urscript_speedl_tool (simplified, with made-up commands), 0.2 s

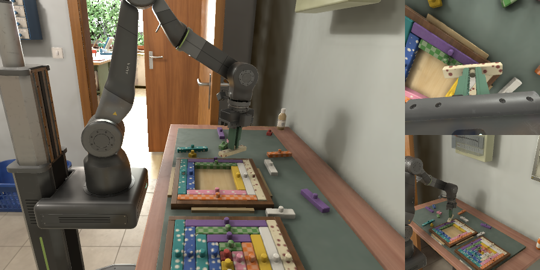R 113 334 785, -5 100 -1, 76 4 65, 10. Base. Camera 427, 1 36 93, 100 -4 0

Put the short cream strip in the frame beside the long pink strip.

speedl(in_tool([-0.110, -0.186, 0.009, -0.01, 0.04, 0.70]), a=5)
rq_move(236)
set_base([0.000, 0.000, 0.00])
